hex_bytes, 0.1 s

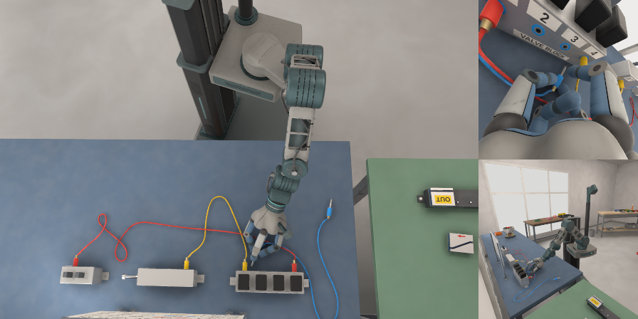R -5 1277 106, -33 62 -72, -91 0 41, 9, tips 0 -16 158, 36 0 157, 0 12 156, 24 0 99. Base. Camera 1292, -5 95 30, 100 5 0

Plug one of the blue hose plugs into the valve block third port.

8068067F3800800800FFF80080E7FE800800800800800800800800800800800800
